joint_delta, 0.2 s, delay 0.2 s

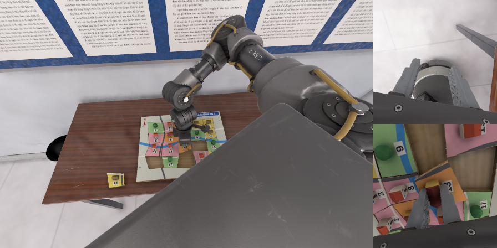R joints 82 31 -119 123 -65 -23 -61, 366 -223 829, 0 -1 -100, -86 51 0, 17. L joints 90 72 -114 107 -66 -7 -20, 396 504 878, 0 -1 -100, 60 -80 0, 44. Torso joints 789. Base. Head -37 57. Camera 107 -40 1471, 43 -32 -84, -60 -80 0

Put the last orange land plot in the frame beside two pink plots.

R480498498482512483487495 L500500500499501501499500 B500500500 E500500
